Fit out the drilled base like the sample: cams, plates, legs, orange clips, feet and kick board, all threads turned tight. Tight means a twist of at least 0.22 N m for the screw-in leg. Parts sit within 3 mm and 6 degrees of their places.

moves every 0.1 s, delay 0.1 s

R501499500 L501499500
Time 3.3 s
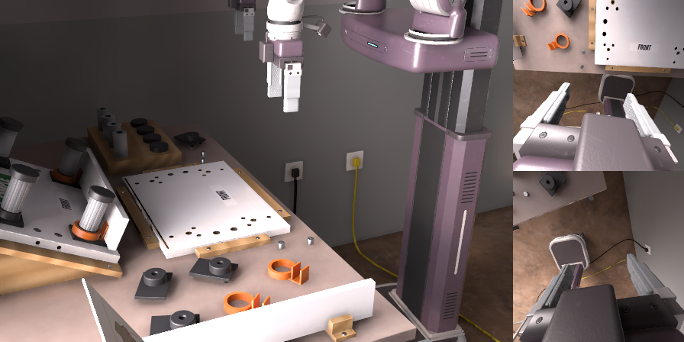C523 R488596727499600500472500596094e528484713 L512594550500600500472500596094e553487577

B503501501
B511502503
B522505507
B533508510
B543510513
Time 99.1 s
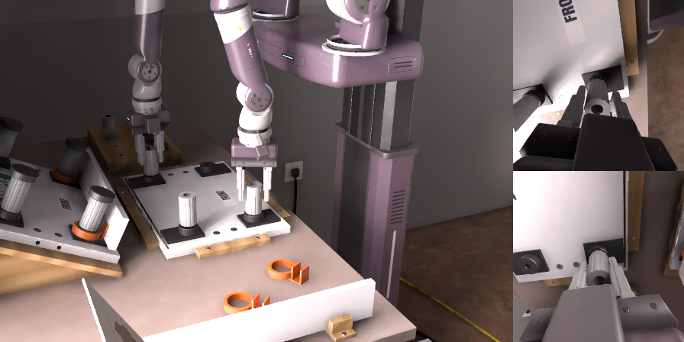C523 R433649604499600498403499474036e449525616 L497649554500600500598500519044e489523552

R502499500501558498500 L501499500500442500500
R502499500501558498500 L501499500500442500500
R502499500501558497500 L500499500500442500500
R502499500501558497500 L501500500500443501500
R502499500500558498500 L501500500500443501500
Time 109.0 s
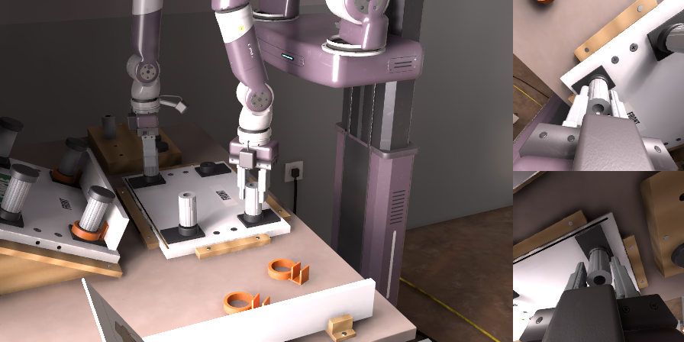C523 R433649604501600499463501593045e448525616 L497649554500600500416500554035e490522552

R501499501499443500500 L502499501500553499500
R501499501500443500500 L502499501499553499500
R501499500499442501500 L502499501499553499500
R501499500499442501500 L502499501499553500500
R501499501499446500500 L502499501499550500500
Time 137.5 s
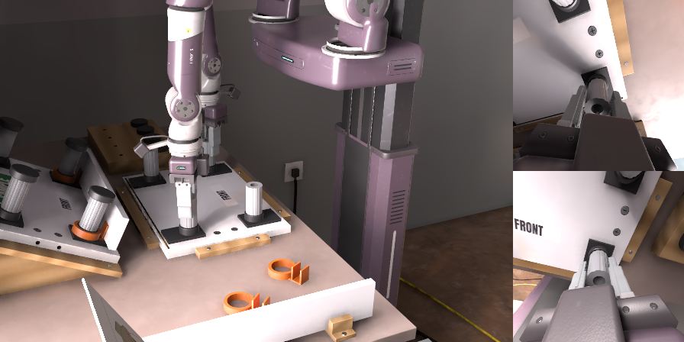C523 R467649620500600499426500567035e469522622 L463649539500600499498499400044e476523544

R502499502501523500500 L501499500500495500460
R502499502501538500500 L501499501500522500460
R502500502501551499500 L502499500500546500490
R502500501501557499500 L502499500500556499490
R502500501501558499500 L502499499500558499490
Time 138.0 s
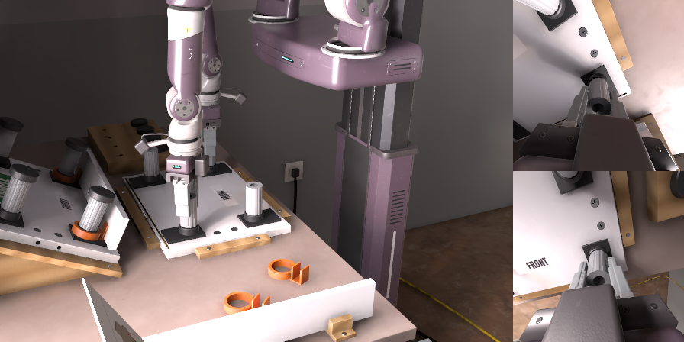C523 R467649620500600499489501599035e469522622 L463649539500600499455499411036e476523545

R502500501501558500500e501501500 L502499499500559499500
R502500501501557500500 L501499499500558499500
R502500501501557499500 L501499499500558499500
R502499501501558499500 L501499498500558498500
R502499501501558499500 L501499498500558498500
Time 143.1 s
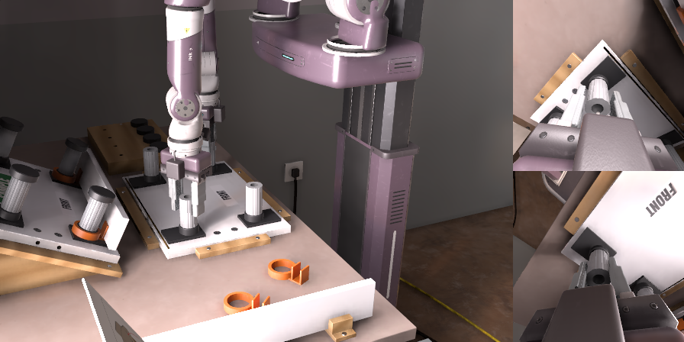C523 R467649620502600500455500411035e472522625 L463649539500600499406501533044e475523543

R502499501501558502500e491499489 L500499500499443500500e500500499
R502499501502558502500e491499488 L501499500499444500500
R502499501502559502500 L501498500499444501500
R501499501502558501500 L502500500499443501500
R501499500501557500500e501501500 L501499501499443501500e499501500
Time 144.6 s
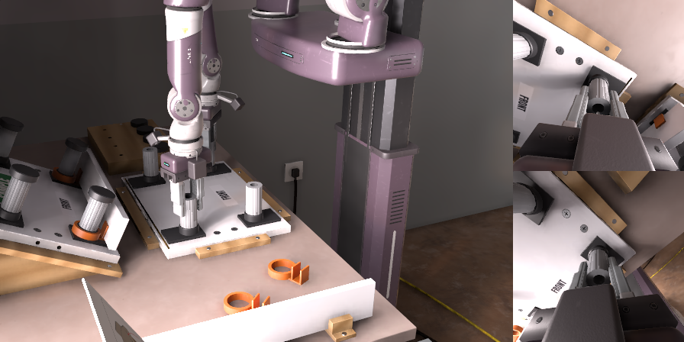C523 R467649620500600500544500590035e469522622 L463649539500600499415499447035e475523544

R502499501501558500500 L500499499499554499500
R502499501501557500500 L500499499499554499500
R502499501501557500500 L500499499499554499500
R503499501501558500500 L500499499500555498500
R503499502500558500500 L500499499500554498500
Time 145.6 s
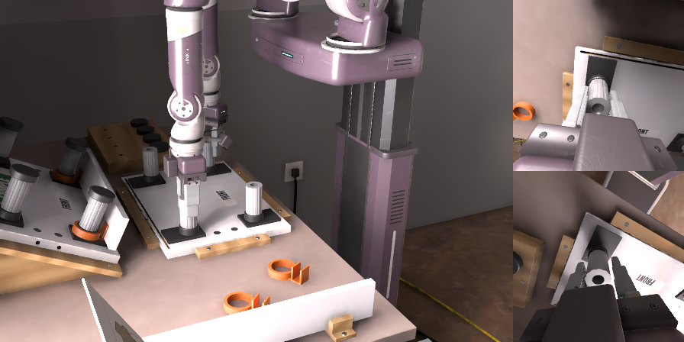C523 R467649620500600500594500467044e475523626 L463649539498600499479500598035e475523543

R501499501500443500500 L500499500499554497500
R501500500500443500500 L499499499499555497500
R501500501500447500500 L498499500499553497500
R501499502500466499500 L498499500498537497500
R501499501500487500500 L498499500499519497500
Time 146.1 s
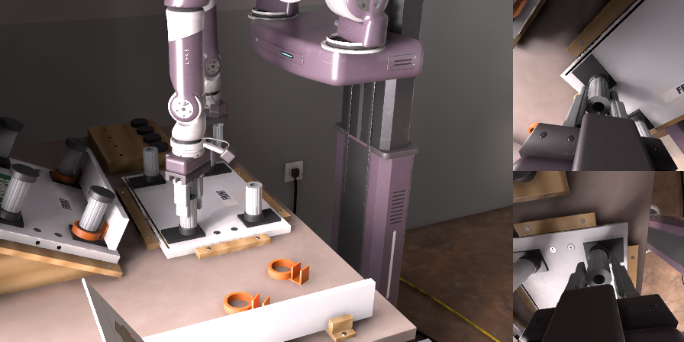C523 R467649620500600500586500552044e473523625 L464649539498600500552501586036e475523543

R502499501
hold
hold
hold
R501499500500478500500 L499499500499503500517
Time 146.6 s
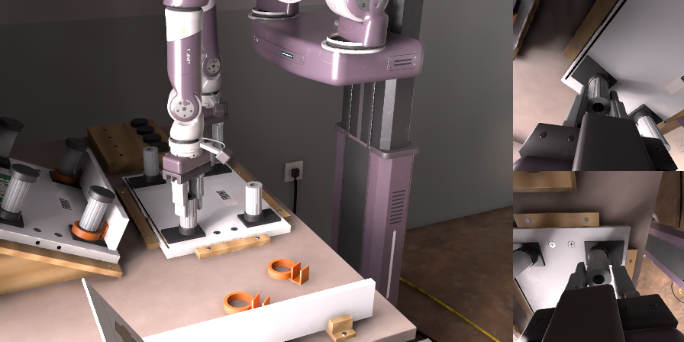C523 R468649620500600500583500556044e473522625 L464649539500600499559501581035e475523543

R500499500499455500500e491499493 L499498500
R501499501499444500500 L498490500500501500500
R501499501500443500500 L497479499500499500500
R500500500500443500500 L499464499500497500500
R501499501500443500500 L502455496500496500522
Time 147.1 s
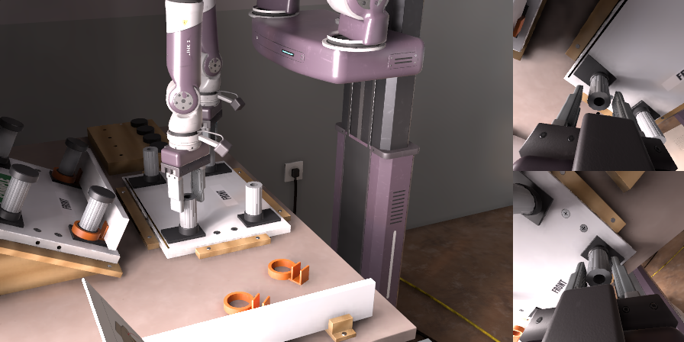C523 R467649620500600500505500600044e474522625 L463641538500600499558501581052e476515544

R501499501500443500500 L509466483500495500500
R501499500500444500500e478498481 L516485468500494500500e511489489
R501499499500444500500 L520503458501494500500
R499499501500440501500 L520514454501495500500
R500499501500440500500 L521518454500495500500
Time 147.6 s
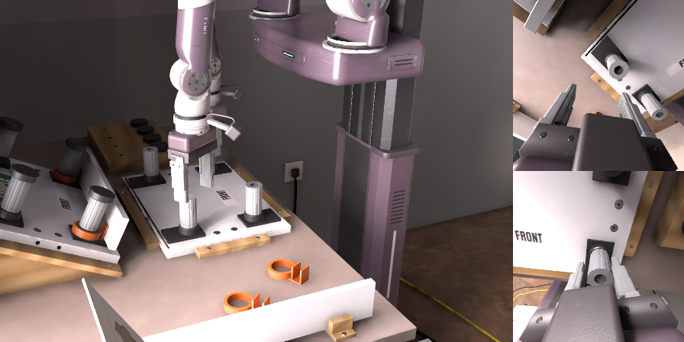C523 R467649620500600500418500557044e468522621 L470635522500600500551500586074e485510532

R502499502500442500500 L522519456499495500500
R501499501500443500500 L522519457499495500500
R501499501500443500500 L522519456500495500500
R500500500499443500500 L521519455500495500500
R500500500499443500500 L520520454499495500500
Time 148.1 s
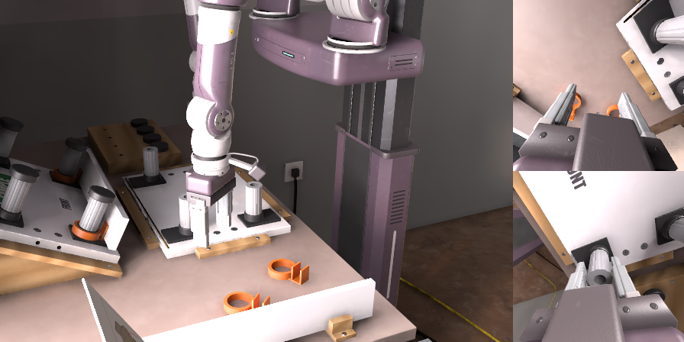C523 R468649620500600500409500458044e468522621 L481645499500600501543499590074e494521513

R500499501500443500500 L520519457499495500500
R501499501500443500500 L518516462499496500500
R501499501500443500500 L514511472499497500500
R501500502499447500500 L509507483499498500500
R500500502499466500500 L505503492
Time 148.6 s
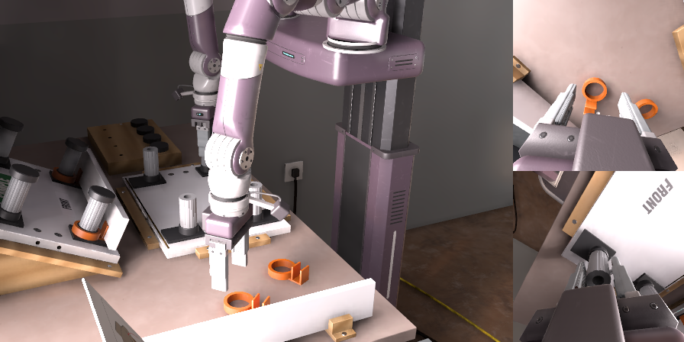C523 R468649620500600500487500401044e468522621 L488653482500600501537499593074e503531504

R500500501500487500500
R500499501
R501499501500500500500
hold
hold
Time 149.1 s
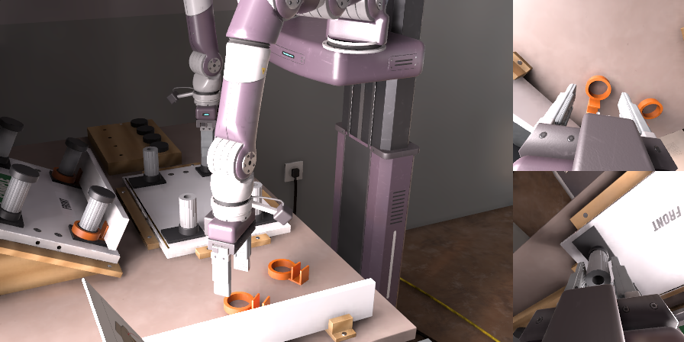C523 R468649620500600500499500400044e468522621 L489653481500600500537500593074e503532503

hold
hold
R500499502 L500498502
L499498502
hold
R500500501 L500499502
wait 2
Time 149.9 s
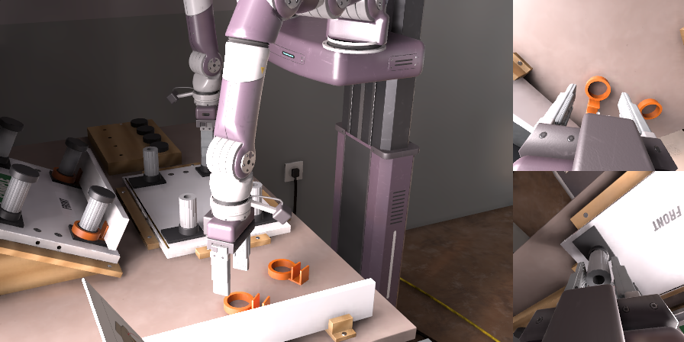C523 R467649620500600500499500400044e468522621 L488653481500600500537500593074e503531504

R500499501500477500500
R500499501500461500460
R501499501500488500460
R501500502500528500461
R500500501500549500500
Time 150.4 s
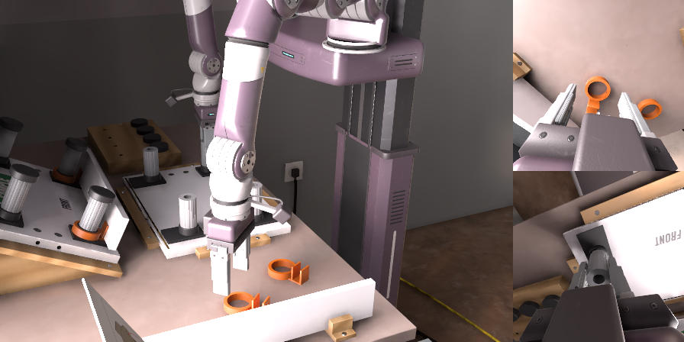C523 R467649620500600500511500401035e468522621 L488653481500600500537500593074e503531504

R500500501500553500500
R500500501500554501500
R500500502500554501500
R500500502501553501500
R501500502501553501500
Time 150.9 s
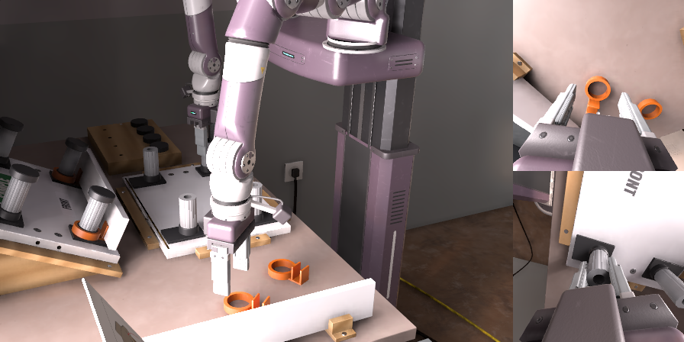C523 R467649620500600500425500434035e468522622 L488653481500600500537500593074e503531504

R501500502501553500500
R501500502500554500500
R501500502501554500500
R501500502501553500500
R501500502501553500500
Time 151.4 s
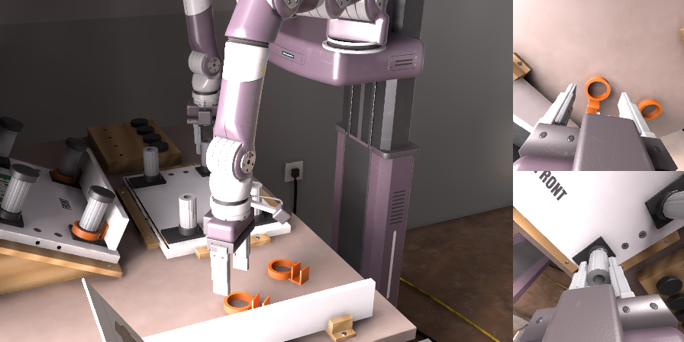C523 R467649620500600500403500524035e468522621 L488653481500600500537500593074e503531504

R501500502501553500500e501501499
R501500502501553500500
R501500502501553500500
R501500502501554500500e502501499
R501500502501554500500
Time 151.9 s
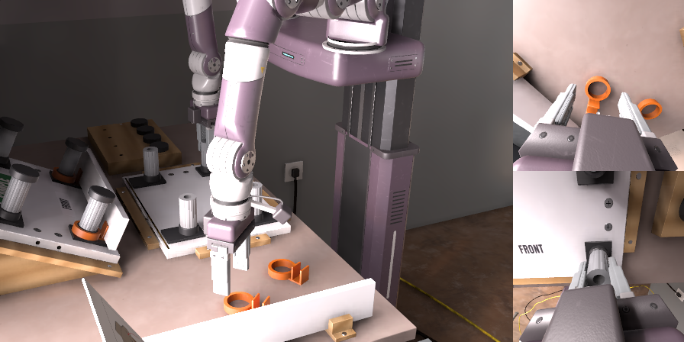C523 R467649620500600499464501593035e468522622 L488653481500600500537500593074e503531504

R501500502501554500500
R501500501501551500500
R500500501501534500500
R500500501501516500500
hold
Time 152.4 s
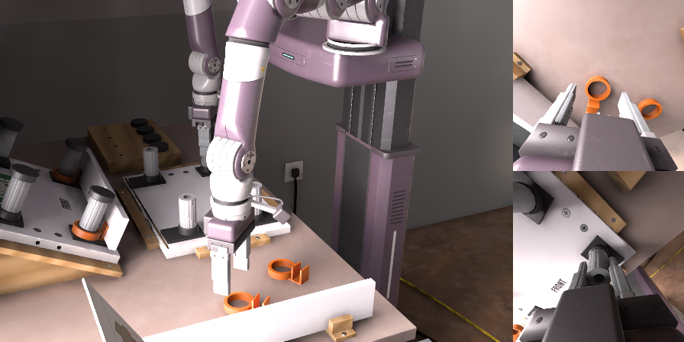C523 R468649620500600499527500596036e468522622 L488653481500600500537500593074e503531504

hold
R500500501501502500516
hold
hold
hold
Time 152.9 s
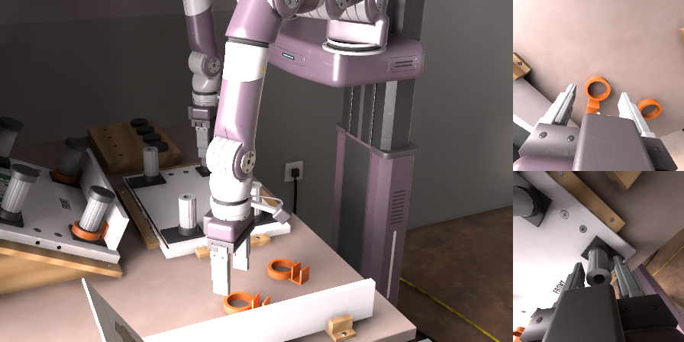C523 R467649620500600500529500596052e468522621 L488653481500600500537500593074e503532504

R499498502500500500518
R492495504500494500500
R482493506500486500500
R467495513499477500500e477496516
R456498521499471500500e468499524
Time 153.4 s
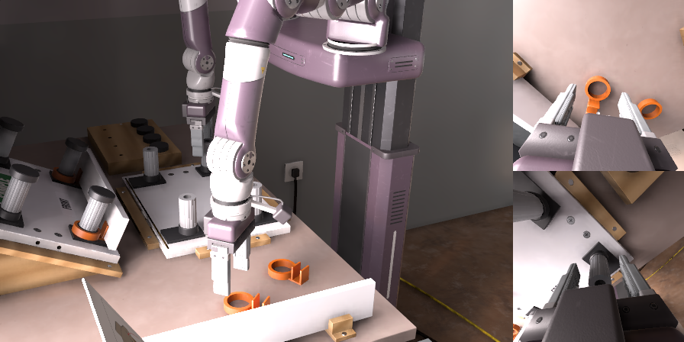C523 R460647622500600500511500599070e463520626 L489653481500600500537500593074e503531504

R454500531500468500500e471502533 L500499501
R457500538500468500500e482503539 Le500500500
R462499544500468501500e489502544
R466498547499469501500e493504544 Le500499500
R469499549499469500500
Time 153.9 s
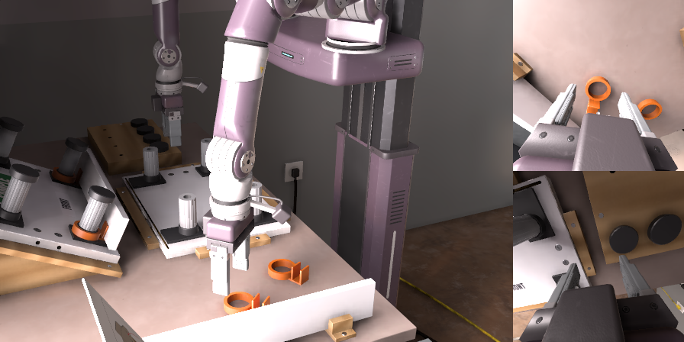C523 R439647642500600500455500590070e452522645 L488653481500600500537500593074e503531503

R469499550500469500500
R470500551501469501500
R470500551501469501500
R472500549501471500500
R474500545501473500500
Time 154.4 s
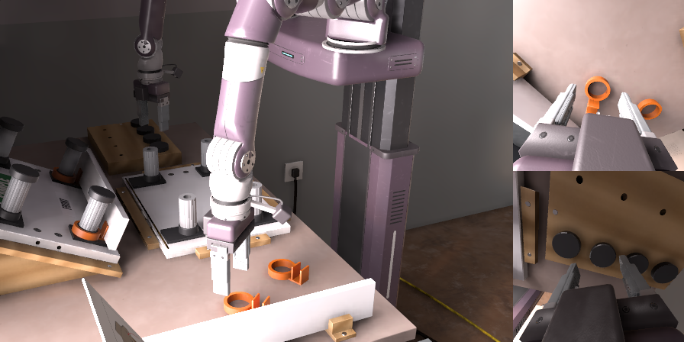C523 R423647668501600499415501553070e447525665 L488653481500600500537500593074e503531503

R481500535501479501500
R488499523500486501500
R494499511
R498499503501498500500
hold
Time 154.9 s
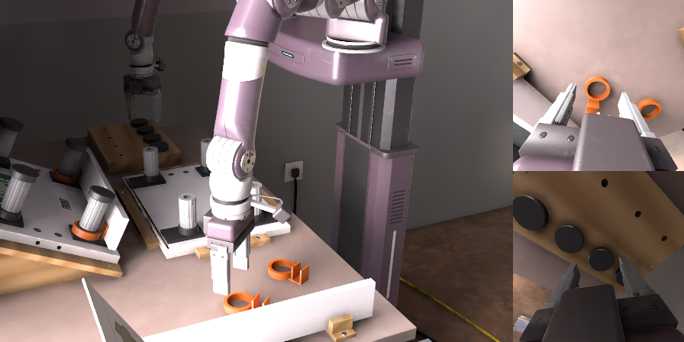C523 R417647678500600500406501533070e446527672 L488653482500600500537500593074e503531503

R501499500
hold
hold
hold
R502499499
hold
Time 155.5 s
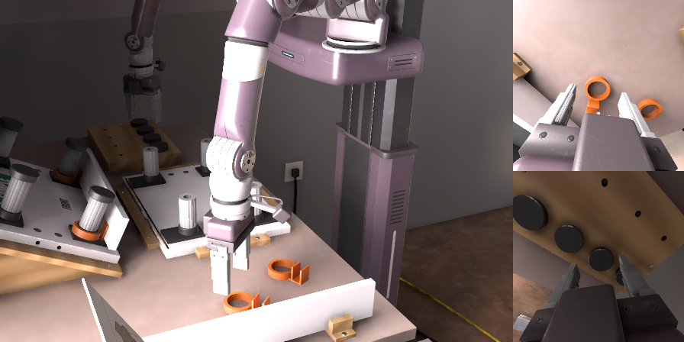C523 R417647678500600500406500533070e446527672 L488653482500600500537500593074e503531503

hold
hold
L505506499
L510515497
L510523497
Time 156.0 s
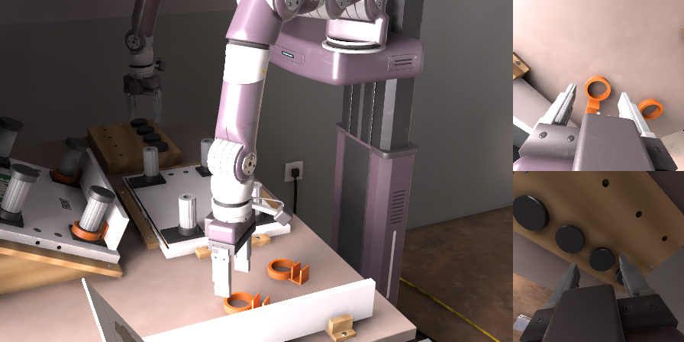C523 R417647678500600500406500533070e446527671 L490656481500600500537500593074e504534502

L507525499
L503521500
R500500501 L501514500
L501506501
L501501501
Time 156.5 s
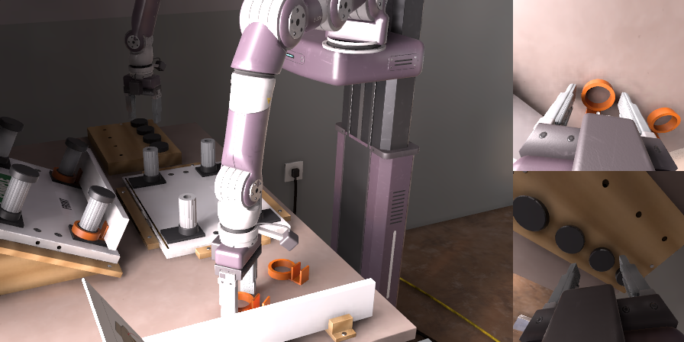C523 R417647678500600500406500533070e446527672 L492666480500600500537500593074e505543502

hold
hold
L501499500500500500460
L500499500500500500460
L500499500500500500460
L501499501500500500490
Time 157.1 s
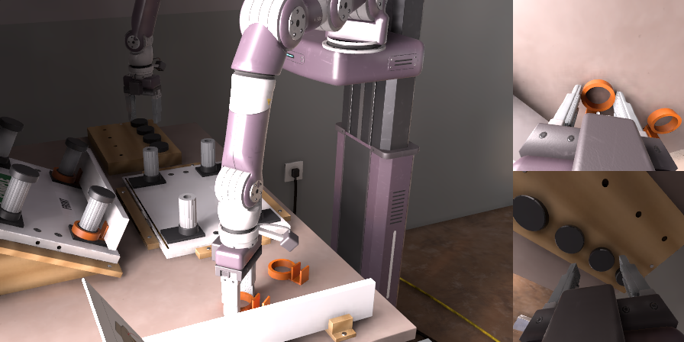C523 R417647678500600500406500533070e446527672 L492666480500600500537500593054e505543502

L501499501500500500490
L501499500500500500490
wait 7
L501500500
hold
hold
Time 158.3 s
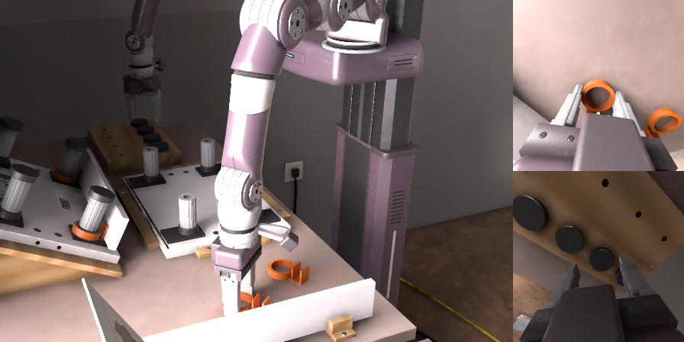C523 R417647678500600500406500533070e446527672 L492666480500600500537500593054e505544502

R501499500 L501490502500497500500
L502479505500493500500
L502469517500488500500
L503466532500485500500
L504470543500484500500
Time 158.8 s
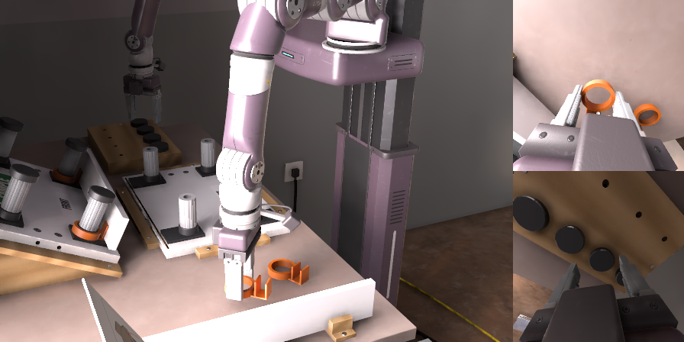C523 R417647678500600500406500533070e446527671 L492655487500600499522501598054e503531504

L505477550501485500500
L505482553501485500500
L506483552501485500500
L506483552501485500500
L505482553501485500500
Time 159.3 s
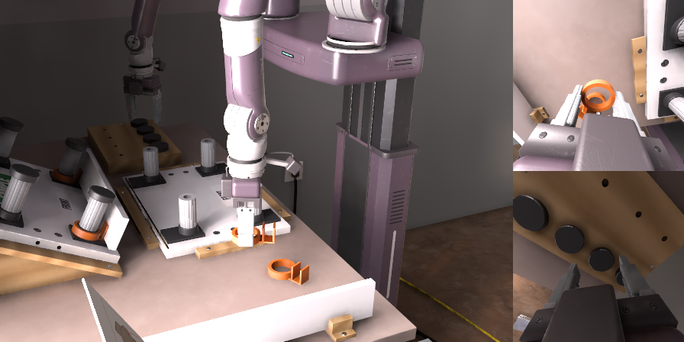C523 R417647678500600500406500533070e446527671 L495645513500600499495501600054e495518514

L505482553501485500500
L505483553501486500500
L505483553501486500500
L505483552501485500500
L505484550501485501500
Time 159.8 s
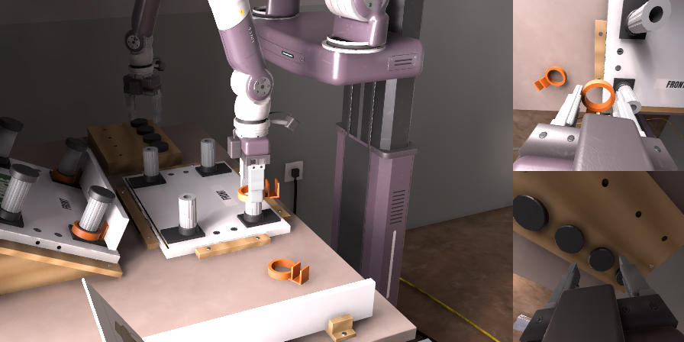C523 R417647678500600500406500533070e446527671 L497636540500600499469501595054e484510534

L505488545501487501500
L504498531501490500500
L503507516501492500500
L501508505
hold
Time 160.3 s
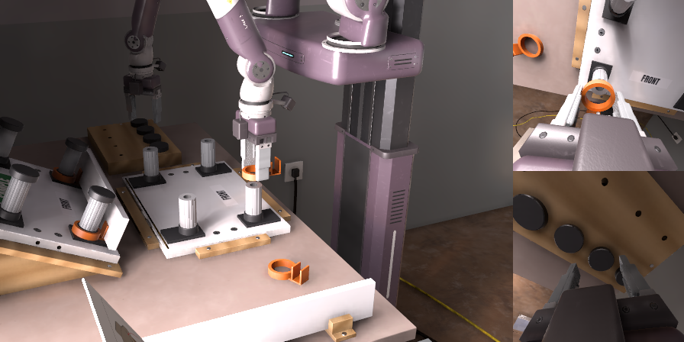C523 R417647678500600500406500533070e446527671 L498635554500600500453500588054e478511549

hold
hold
L500507501500499500500
L499515501
L499524500
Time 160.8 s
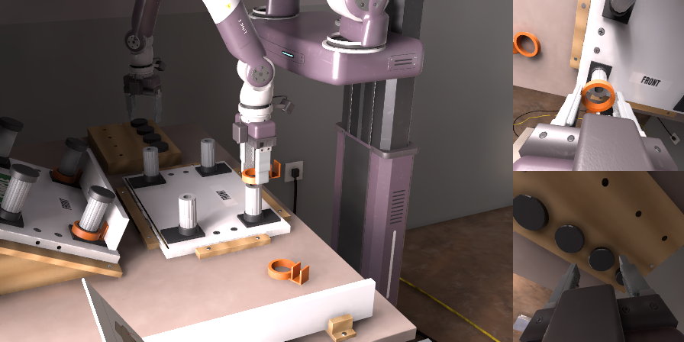C523 R417647678500600500406500533070e446527671 L498638555500600500452500588054e477515549

L500529499
L501531499
L502530499
L502523500
L502515500
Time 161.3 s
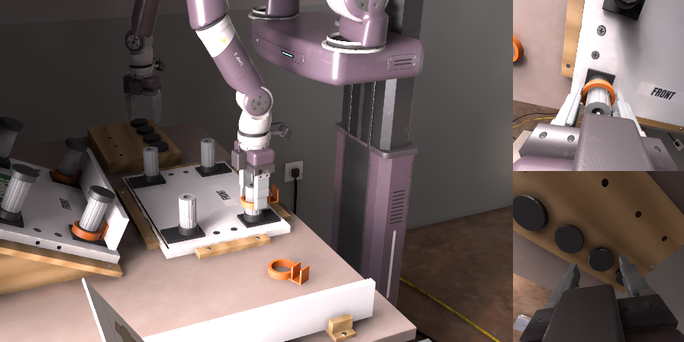C523 R417647678500600500406500533070e446527671 L497653554500600500452500588054e474531548

L502510500
L501510499
L501511499
L500514499
L501509499
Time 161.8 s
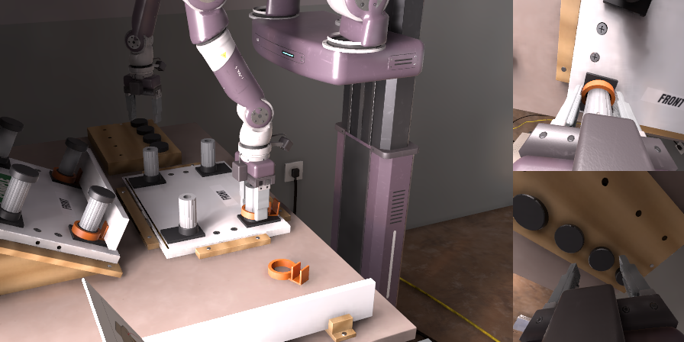C523 R417647678500600500406500533070e446527671 L497659554500600500452500588054e473538548

L502503500
hold
hold
L502501500500500500514
hold
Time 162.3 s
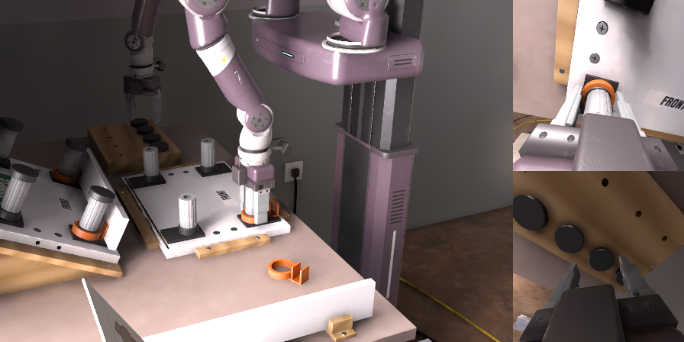C523 R417647678500600500406500533070e446527671 L497660554500600500452500588055e473538547

hold
hold
L501493500500502500500
L501482500500506500500
L500467499500511500500
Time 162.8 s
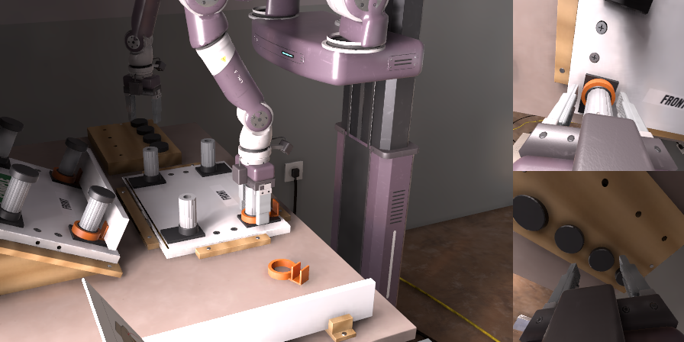C523 R417647678500600500406500533070e446527671 L498657555500600500455500590068e473535548

L500453499500517500500
L497448495500522500507
L491450486500526500500
L488467473500526500500
L487492460500525500500
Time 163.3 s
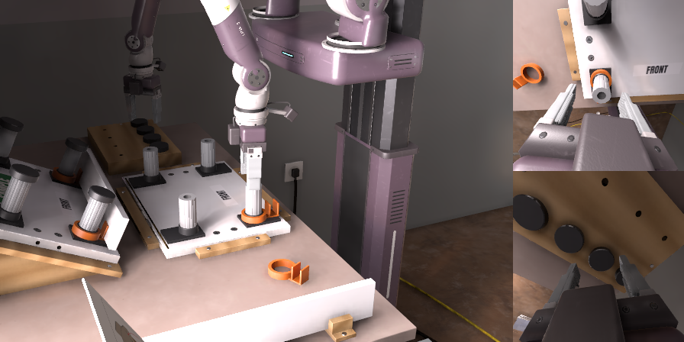C523 R417647679500600500406500533070e446527671 L494634549500600500493500600075e481509544

L497510452500524500500
L513518450500523499500
L525521451499522500500
L530521453499521500500
L531521455499521500500
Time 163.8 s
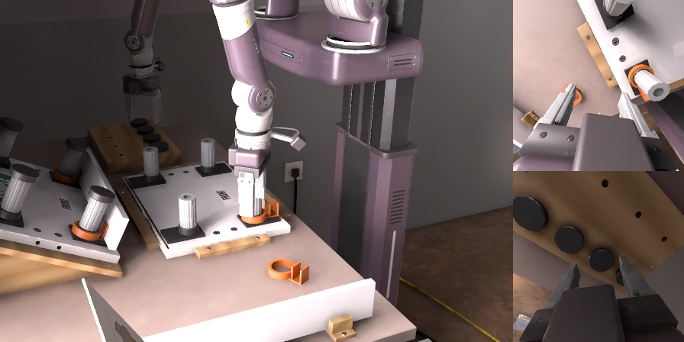C523 R417647678500600500406500533070e446527671 L499642527500600501530499595075e490515523

L529521457499520500500
L522521466499517500500
L513519480499513500500
L505514492499508499500
L502506498
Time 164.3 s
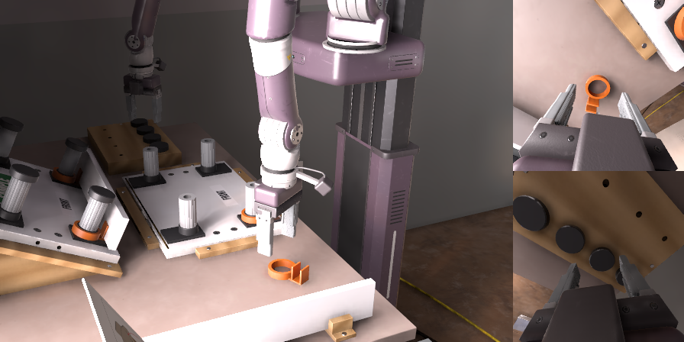C523 R417647678500600500406500533070e446527672 L509653510500600501557499582075e506527505

hold
hold
hold
L504507499
L507515498
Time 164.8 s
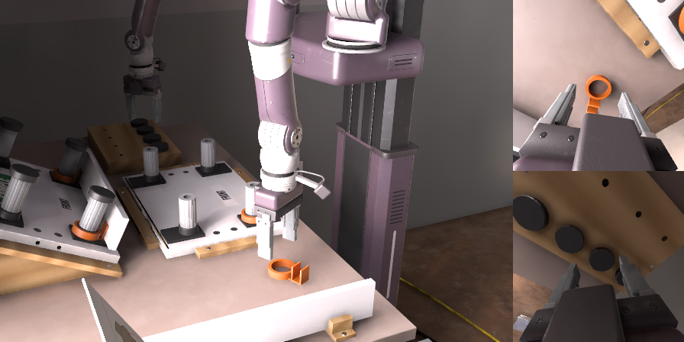C523 R417647678500600500406500533070e446527671 L510654510500600500558499582075e506528504

L508522498
L505525498
L503521500
L501513500
L501506500499500501500
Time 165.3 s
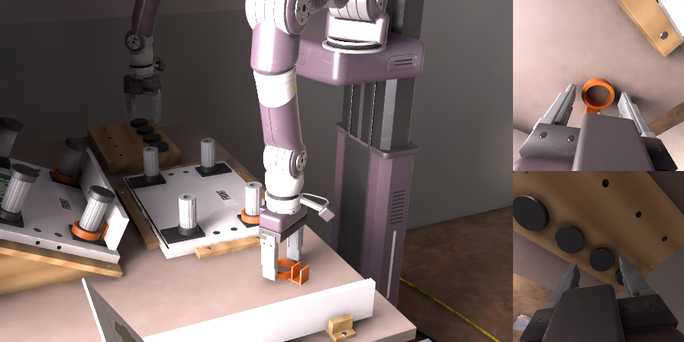C523 R417647678500600500406500533070e446527671 L512665509501600501558499582075e507539502

hold
hold
hold
L500499500500500500460
L500499500500500500460
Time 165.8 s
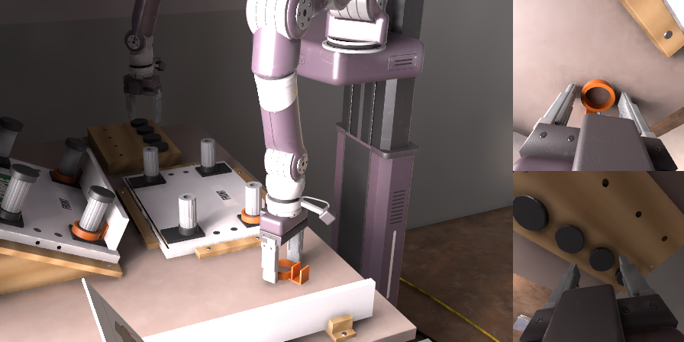C523 R417647678500600500406500533070e446527671 L512666509500600500558500582057e507540502

L501499500500500500460
L501499501500500500490
L501499501500500500490
L501499500500500500490
hold
hold
